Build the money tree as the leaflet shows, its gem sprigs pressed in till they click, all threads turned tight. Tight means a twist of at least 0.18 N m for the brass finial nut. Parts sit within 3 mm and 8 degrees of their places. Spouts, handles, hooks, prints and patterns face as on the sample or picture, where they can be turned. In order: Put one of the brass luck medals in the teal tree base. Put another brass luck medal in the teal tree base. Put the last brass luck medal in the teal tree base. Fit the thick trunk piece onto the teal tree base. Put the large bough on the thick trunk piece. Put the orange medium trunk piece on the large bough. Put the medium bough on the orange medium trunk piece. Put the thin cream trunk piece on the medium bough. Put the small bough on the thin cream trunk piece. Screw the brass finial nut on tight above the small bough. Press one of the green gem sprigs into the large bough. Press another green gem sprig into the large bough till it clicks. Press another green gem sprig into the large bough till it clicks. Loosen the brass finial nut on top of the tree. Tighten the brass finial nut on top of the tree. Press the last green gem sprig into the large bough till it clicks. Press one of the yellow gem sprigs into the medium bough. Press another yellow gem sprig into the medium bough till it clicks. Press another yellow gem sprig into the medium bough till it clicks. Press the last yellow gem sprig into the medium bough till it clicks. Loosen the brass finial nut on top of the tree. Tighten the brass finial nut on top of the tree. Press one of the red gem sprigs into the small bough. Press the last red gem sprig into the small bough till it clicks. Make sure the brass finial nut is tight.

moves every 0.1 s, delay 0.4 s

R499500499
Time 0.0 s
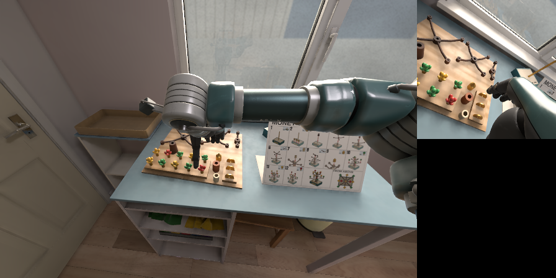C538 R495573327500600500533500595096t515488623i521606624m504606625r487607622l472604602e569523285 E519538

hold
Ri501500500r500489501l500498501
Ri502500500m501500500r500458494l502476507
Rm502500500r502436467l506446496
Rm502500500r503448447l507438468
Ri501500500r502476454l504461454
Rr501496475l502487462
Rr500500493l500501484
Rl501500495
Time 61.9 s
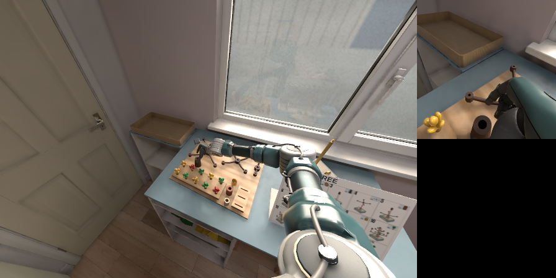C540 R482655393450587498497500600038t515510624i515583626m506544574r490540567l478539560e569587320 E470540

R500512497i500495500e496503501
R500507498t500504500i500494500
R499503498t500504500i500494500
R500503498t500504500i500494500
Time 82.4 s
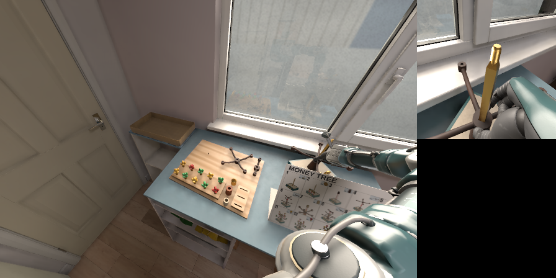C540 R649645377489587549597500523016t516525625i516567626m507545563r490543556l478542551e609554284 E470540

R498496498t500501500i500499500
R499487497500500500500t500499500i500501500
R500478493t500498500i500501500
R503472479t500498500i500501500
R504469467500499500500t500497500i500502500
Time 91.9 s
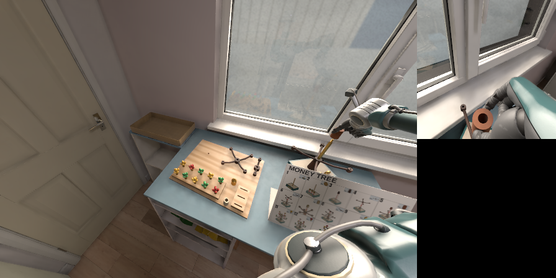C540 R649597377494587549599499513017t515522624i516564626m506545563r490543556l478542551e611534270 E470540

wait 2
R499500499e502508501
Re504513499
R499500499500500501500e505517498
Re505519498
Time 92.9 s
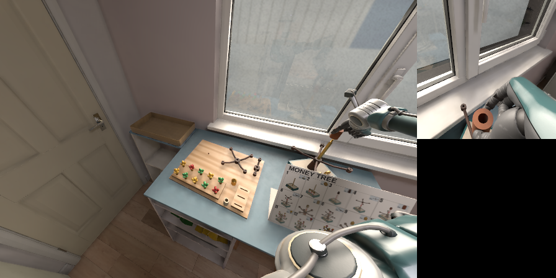C540 R649598377494587549599499513017t515522624i516564626m506545563r490543556l478542551e612538268 E470540

Re501511501
hold
Rt502518496i502483495
hold
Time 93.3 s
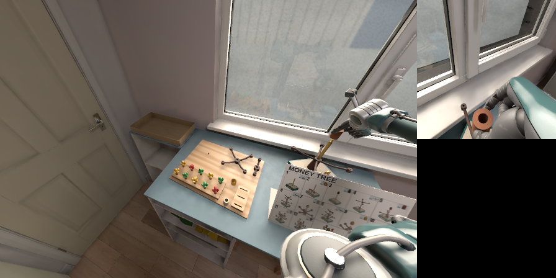C540 R649598377493587549599500513017t515522624i516564626m506545563r490543556l478542551e614546267 E470540

hold
R500500499499500501500
R501501500498500502500t502515497i503484495
R502502500498500502500i502485496
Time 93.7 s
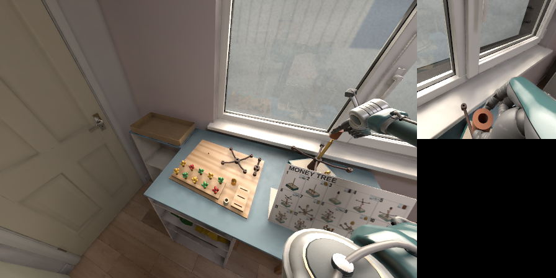C540 R649598377493587549599500514017t515522624i516564626m506545563r490543556l478542551e614548266 E470540

R502502500498500502500t501514497i502486496
R500504500t501513497
R499507499i502487496
R499510499t500512497
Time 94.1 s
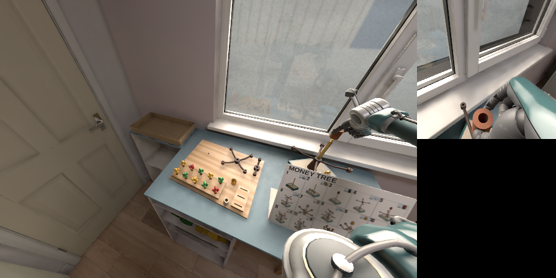C540 R649598377492587548599502514017t516522624i515564626m506545563r490543556l478542551e614548267 E470540

R499511498i502488496
R498513499t500514497i502487496
R498516499t501517496i503484495
R499526499t501518496i503483495
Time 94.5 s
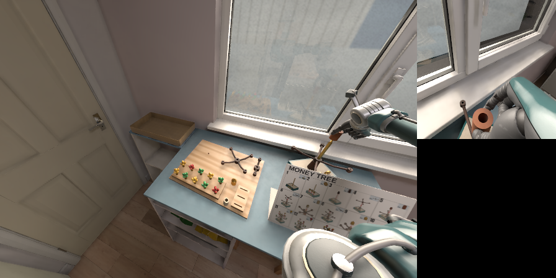C540 R650600377490588546599504514017t516522624i515564626m506545563r490543556l478542551e614549268 E470540

R499535499
R498539499t502518496
R498539499
R498539499i502482494
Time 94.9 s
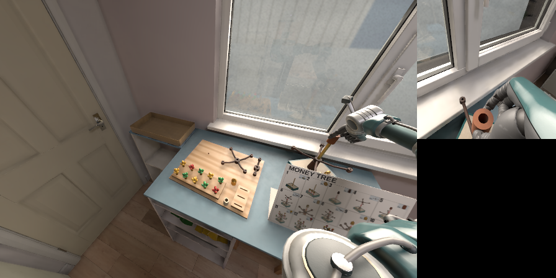C540 R650607377490588547599504514017t515522624i515564626m506545563r490543556l478542551e614549269 E470540

R498537499
R498526498
R498514498
hold
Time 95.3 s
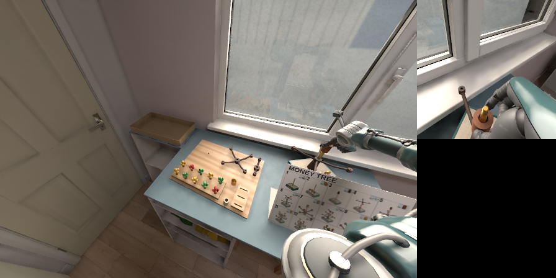C540 R650623377490588546599504513017t515522624i516564626m506545563r490543556l478542551e613551274 E470540

Rt502517496i503483494
R498499499
hold
Rt501513497i502487496
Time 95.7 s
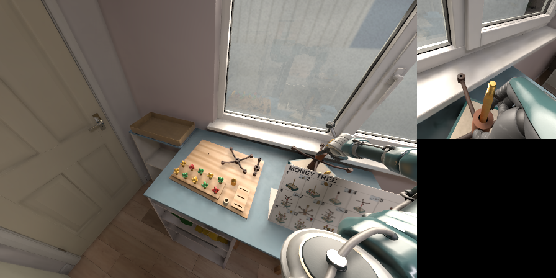C540 R650635377490588547599504513017t515522624i515564626m506545563r490543556l478542551e611554279 E470540

Rt500504499i500496499
R498496498t500499500i500501500
R498487498t500499500i500501500
R499476497t500498500i500501500
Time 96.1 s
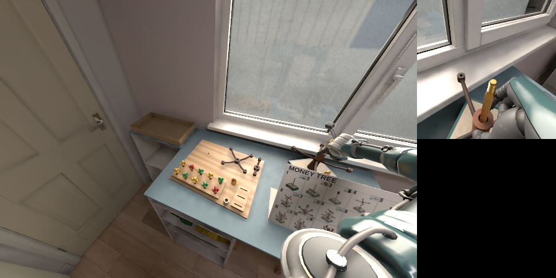C540 R650636378490588547599504513017t516522624i515564625m506545563r490543556l478542551e611554279 E470540

R500462492t500498500i500502500e506496483
R500452488t500494500i500507500m500500502r500499501l500499501e507493477
R502447485t500493500i500511500m500500504r500499504l500500503
R502449486t500496500m500500506l501498505
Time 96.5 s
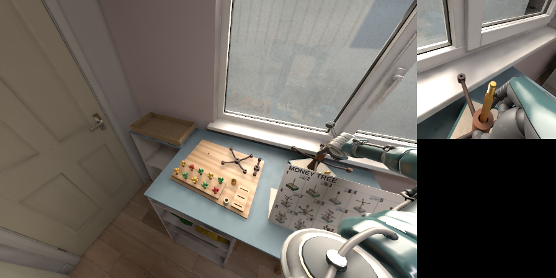C540 R650635377490588546599504513019t515521624i515566626m506545563r490543556l478542551e612553278 E470540

R501458489t500500501i500505500m500500506r500499507l500499503
R500470492t500502500m500500506l501498505
R499485496m500499505r500499505
R499495499r500500502l501499503
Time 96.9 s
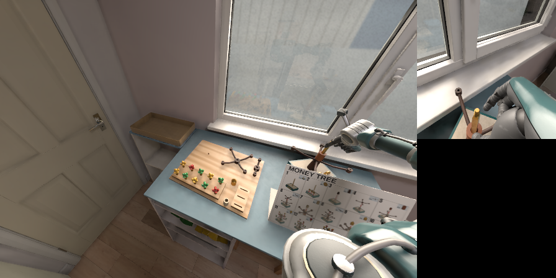C540 R650618374491588547599504513025t515517624i515570626m506545564r490542557l478541552e614550267 E470540

Rm500499502r500500502
Rl500500501
B500500499
B503503491
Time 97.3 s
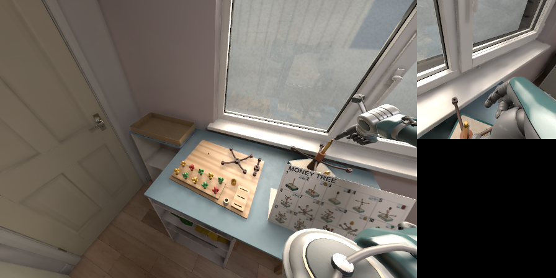C540 R652601370490588546599504513030t515516624i515577626m506544572r490541564l478539558e615547262 E470540

B508509477
B514515460
B518520446
B521523437
